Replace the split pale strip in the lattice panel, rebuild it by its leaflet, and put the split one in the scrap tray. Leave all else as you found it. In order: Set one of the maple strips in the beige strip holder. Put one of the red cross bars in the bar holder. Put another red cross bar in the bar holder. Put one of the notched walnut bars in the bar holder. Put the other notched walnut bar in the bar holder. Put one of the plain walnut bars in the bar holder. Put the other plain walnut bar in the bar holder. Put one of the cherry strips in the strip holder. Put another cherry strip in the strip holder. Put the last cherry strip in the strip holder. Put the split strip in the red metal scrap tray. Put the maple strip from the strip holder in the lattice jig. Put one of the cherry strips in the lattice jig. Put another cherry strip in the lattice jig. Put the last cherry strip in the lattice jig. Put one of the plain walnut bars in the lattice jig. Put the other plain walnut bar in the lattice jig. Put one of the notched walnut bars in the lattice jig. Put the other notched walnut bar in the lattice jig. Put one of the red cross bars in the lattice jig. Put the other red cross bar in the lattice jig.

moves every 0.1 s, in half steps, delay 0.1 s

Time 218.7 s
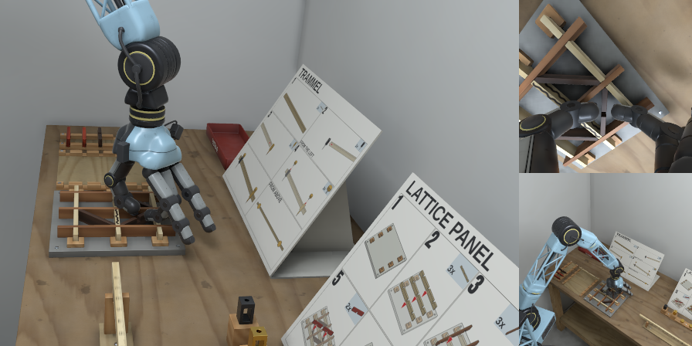C522 R461634523500600500585500448015t500480658i530624657m500518660r470624657e390476541

Rt500505500
Rt500504500m500495500
Rt500504500m500495500
Rt500504500m500495500
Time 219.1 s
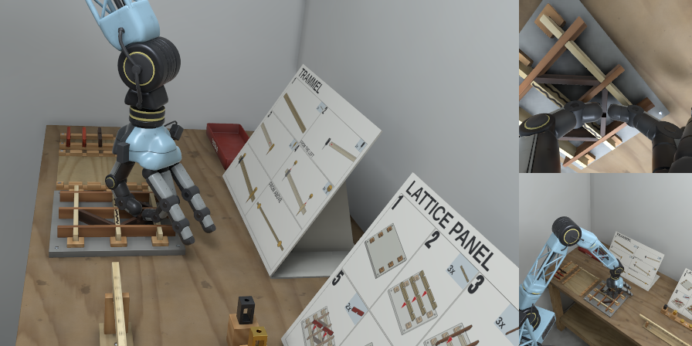C522 R461635523500600500585500448004t500484658i530624657m500512660r470624657e390476541

Rt500504500m500495500
Rt500499500m500499500
Rt500502498i500498502m500495497r500498502
Ri500494505r500496504
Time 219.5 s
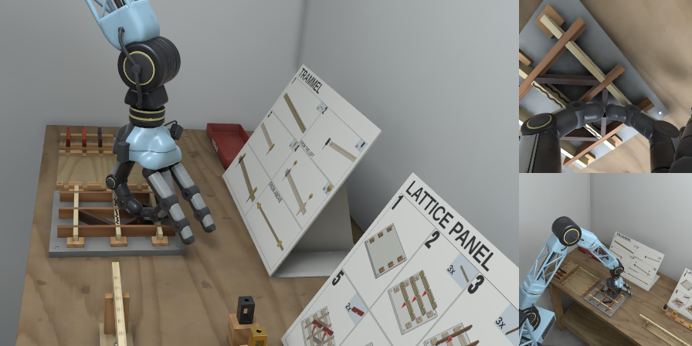C522 R461635523500600500585500448001t500485658i530624657m500509660r470624657e390476541

Rt500504498i500493506m500495497r500495505
Rt500504498i500493505m500494497r500492506
R500498500t500505498i500493505m500493497r500494504
R500488500t500505497i500493505m500492496r500496503
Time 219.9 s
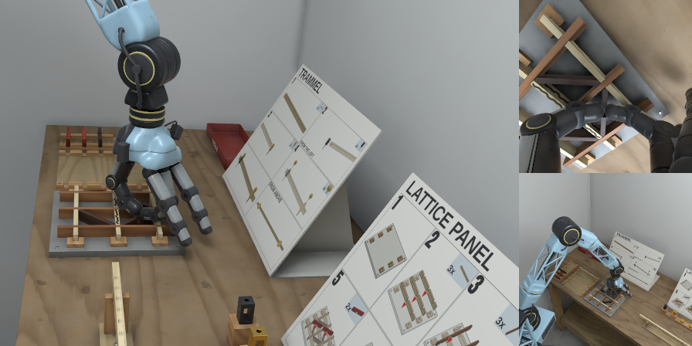C522 R461634523500600500585500448001t500485658i530615664m500509660r470616664e390476541

R500478500i500493505r500493505
R500470500t500506497i500493505m500491495r500492505
R500468502t500507496i500494504m500490494r500493505
R497466509i500494503m500489494r500494504
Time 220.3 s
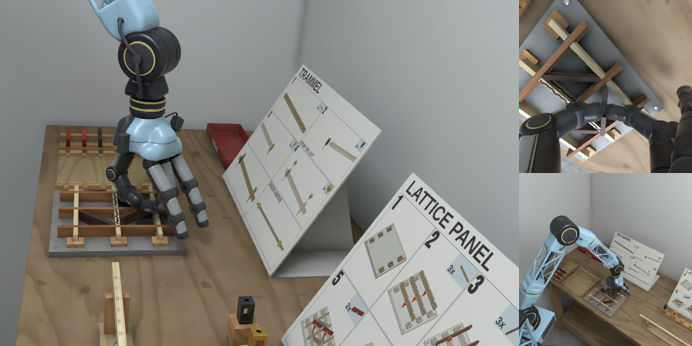C522 R461630524500600500585500448000t500486658i530608669m500509660r470609669e388474542

R493464519498496500500t500508495i500496502m500488493r500494504
R484472549498490500500i500495503
R477484577500484502500i500495503m500487492r500496502
R472494596500480502500
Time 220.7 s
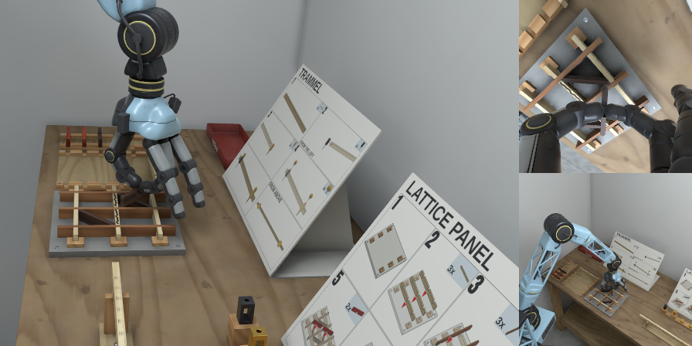C522 R459623531500600500588499452000t500486658i530603673m500509660r470603673e382470545

R469498603500478500500t500509495i500495502m500486492r500496502
R468500607500478500500i500496502r500496502
R468500607500478502500
R468500605500478502500t500509494i500498501r500496502
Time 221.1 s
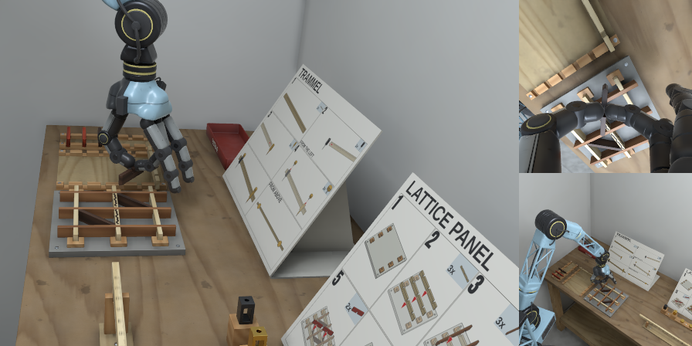C522 R451623556500600499595500469000t500486659i530597676m500509661r470599675e376466555

R468498607502478500500e482492527
R468498607502478500500e482494527
R470500605500478500500e485498533
R468502607500478502500
